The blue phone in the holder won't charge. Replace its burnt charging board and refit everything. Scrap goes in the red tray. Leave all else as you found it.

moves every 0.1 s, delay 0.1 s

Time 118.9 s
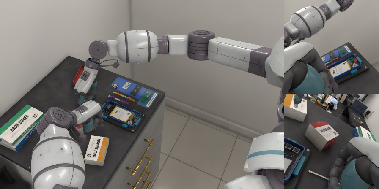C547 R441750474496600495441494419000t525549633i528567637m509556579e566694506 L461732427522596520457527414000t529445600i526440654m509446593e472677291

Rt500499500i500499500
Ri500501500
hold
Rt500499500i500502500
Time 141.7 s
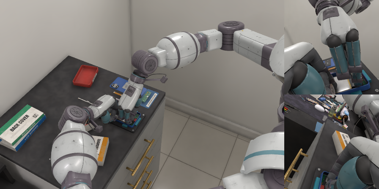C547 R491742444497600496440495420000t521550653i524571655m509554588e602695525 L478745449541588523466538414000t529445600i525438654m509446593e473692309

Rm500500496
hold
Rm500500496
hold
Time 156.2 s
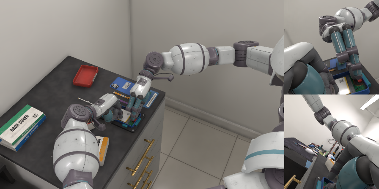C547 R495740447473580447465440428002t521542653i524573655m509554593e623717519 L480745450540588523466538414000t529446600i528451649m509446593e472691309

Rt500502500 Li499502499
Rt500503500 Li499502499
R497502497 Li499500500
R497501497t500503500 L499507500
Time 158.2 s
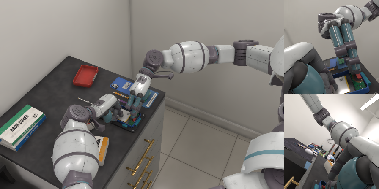C547 R495737447473580447465441428000t521549652i524573655m509554593e623715520 L479745450541588523466538414000t529447600i526442653m509446593e472691309

R498502496t501503499 Li496496500
Rt501501500
Rt501500500 Li495496501
R498504497t502500500 Li495495501
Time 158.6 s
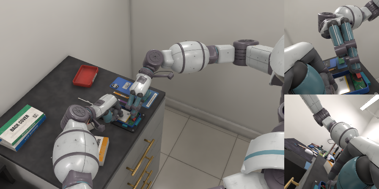C547 R495737446473580447465441428000t521549651i524573655m509554593e623715520 L479745449541588523466538414000t529447600i526442653m509446593e472691309

R499506498t502500500
R499507499t501501500e500500500
R499506500t501501500 Li496499500
R499505500t501502500 Li496499500
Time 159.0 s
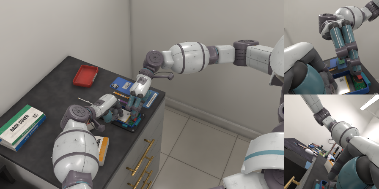C547 R495739447473580447465441428000t522544653i524573655m509554593e623715520 L479745449541588524466538414000t529445600i526440654m509446593e472691309

R500505500
R500504501t501503500 Li496498500
R500504501
R500503502t500502500
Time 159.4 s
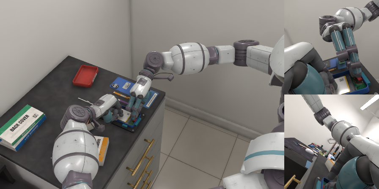C547 R495740447473580447465440428000t522545653i524573655m509554593e624716520 L479745449541588524466539414000t529445600i526440654m509446593e472691309

R501502504t500501500 Li495496500
R501500504t500499500
R501495503 Li495496500
R501492502t500498500 Li497502499
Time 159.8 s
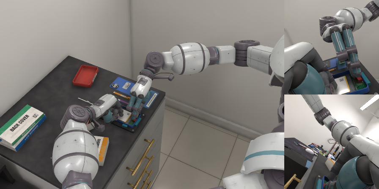C547 R495741448473580446465440428000t522546653i524573655m509554593e625716520 L479745449541588524466539414000t529445600i526439653m509446593e472691309

R500491502 Li498504499
R500493502 Li499506498
Li499506498
R499500501t500499500 Li498503499
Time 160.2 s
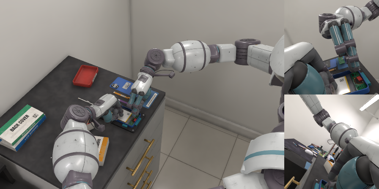C547 R496737449473580446465440428000t522544653i524573655m509554593e625714521 L479745450541588524466539414000t529445600i526441653m509446593e472691309

Li499504498
Li500506497
R500494502 L500500499i500507497
R501483504 L500489499i499506498
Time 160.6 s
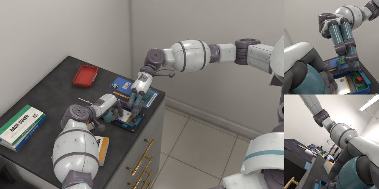C547 R496737449473580446465440428000t522544653i524573655m509554593e625714521 L479745450541588524466539414000t529445600i526441653m509446593e472691309

R502475505e501487507 L500475499i500506498
R503475504e501486507 L500465499i499498501
R503482503 L497469489500501502500i499496502
L491479474500501505500e499481476
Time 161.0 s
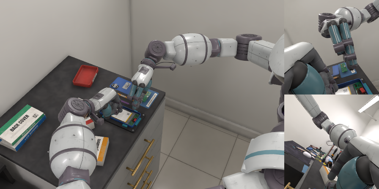C547 R497726451473580447465440428000t522543653i524573655m509554593e626709523 L479732448539589523465538414000t529445600i526443653m509446593e471685306

R500500500 L486486462499500507500i500497501e502481466
L484487458499501507500e505484463
L484488458499501507500e506485465
L485490460499501507500e507486466
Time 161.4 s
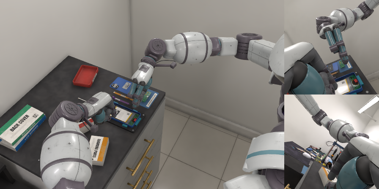C547 R497725451473580446465440428000t522543653i524573655m509554593e626709524 L473727433531593522461534414000t529446600i526440654m509446593e472679295

L488491466499501506500e507489472
L491493475500501505500e506492480
L494496485
L497499494
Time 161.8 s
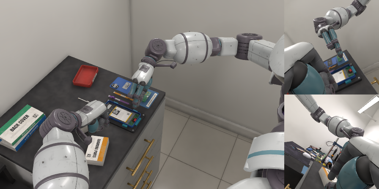C547 R497725451473580446465440428000t522543653i524573655m509554593e626709524 L467723419522595522458530414000t529446600i526440654m509446593e475674281

L499501499499500500500
L500500501
hold
hold
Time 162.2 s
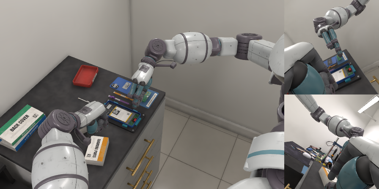C547 R497726451473580446465440428000t522543653i524573655m509554593e626709524 L467723419522595522458529414000t529446600i526440654m509446593e475673280

hold
R501500500
L500500499
hold
hold
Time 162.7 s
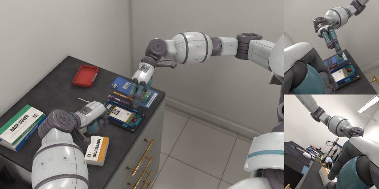C547 R497725451473580446465440428000t522543653i524573655m509554593e626709524 L467723418522595521458529414000t529446600i526440654m509446593e476673280

R500500499
hold
R500500500 Lt500500509i498490503
Lt498509534i496467505
Lt494538552i495447503
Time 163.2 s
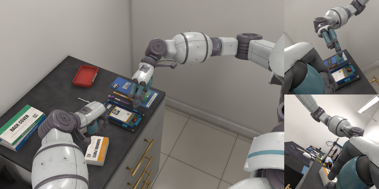C547 R497725451473580446465440428000t522543653i524573655m509554593e626709524 L467723418522595521458529414000t529446605i525435655m509446593e476673280

Lt493560542i497448499
Lt495557518i499459494
hold
Lt499514497
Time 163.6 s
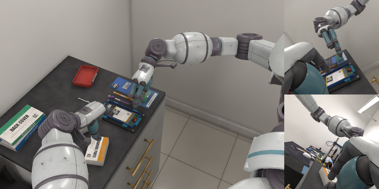C547 R497725451473580446465440428000t522543653i524573655m509554593e626709524 L467723418522595521458529414074t522506654i522376654m509446593e476673280

hold
hold
hold
hold
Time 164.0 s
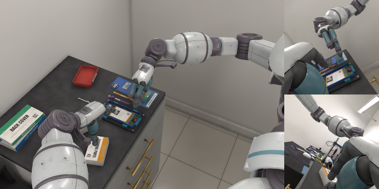C547 R497725451473580446465440428000t522543653i524573655m509554593e626709524 L467723418522595521458529414085t521514652i522371653m509446593e476673280

hold
Ri500501500
Rt499490503i498513503
Rt499471504i497533503
Rt500454500i498546499
Rt501456496i499542495
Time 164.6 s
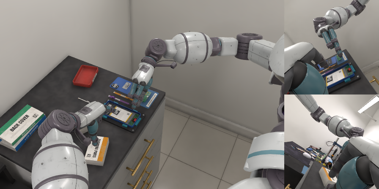C547 R497725451473580446465440428030t521525657i522596658m509554593e626709524 L467723418522595521458529414085t521514652i522371653m509446593e476673280

Rt501470495
Rt500485497
hold
hold
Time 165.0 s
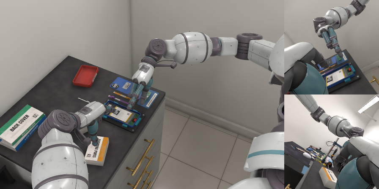C547 R497725451473580446465440428084t522488652i521629653m509554593e626709524 L467723418522595521458529414085t521514652i522371653m509446593e476673280

hold
hold
hold
R496504496508500490500t500505501i500499500
R492508492516501480500t500509501i500496501
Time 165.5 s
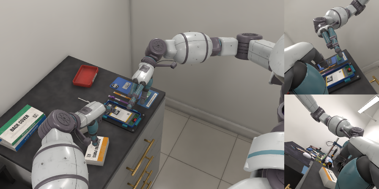C547 R497726451475581447464442427085t521486652i521629653m509554593e626709524 L467723418522595521458529414085t521514652i522371653m509446593e476673280

R489509491519501477500t500511501i500494502
R490512491520501476500t500511500i500491501
R491511492519501477500t500511500i500490501e449471498
R492508493517501480500t500511500i500489500
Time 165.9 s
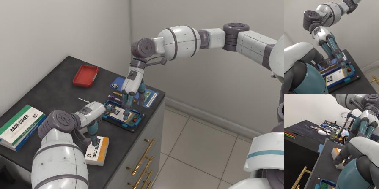C547 R494732448510597476448485416064t522502653i521618655m509554593e603694525 L467723418522595521458529414085t521514652i522371653m509446593e475673280

R495505496511501488500t500510500i500490500
Rt500510496i500490500
Rt501510488i500490495
Rt502511483i501490490
